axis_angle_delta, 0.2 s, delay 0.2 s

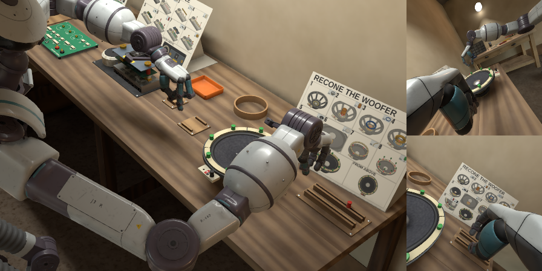R 899 -262 174, 4 3 -100, 88 47 5, 17, tips 22 41 153, 33 78 155, 9 77 155. L 625 150 167, 11 -32 -94, -57 75 -33, 0, tips 29 -54 100, 26 -59 153, 8 -55 93. Base. Camera 215 -1285 1172, 26 75 -60, 95 -30 3

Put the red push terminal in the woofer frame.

right position: 10.0 -4.3 -1.1; rotation: -0.01 -0.17 -0.98 6.1; gripper: 1.8; thumb: 0.0 -0.2 0.1; index: 0.0 -0.1 0.0; middle: 0.0 0.0 0.0
left position: 0.0 0.0 0.0; rotation: -0.98 -0.14 -0.10 0.1; thumb: 0.1 -0.1 0.0; index: 0.0 -0.1 0.0; middle: 0.0 0.0 0.0
base: 0.0 0.0 0.0
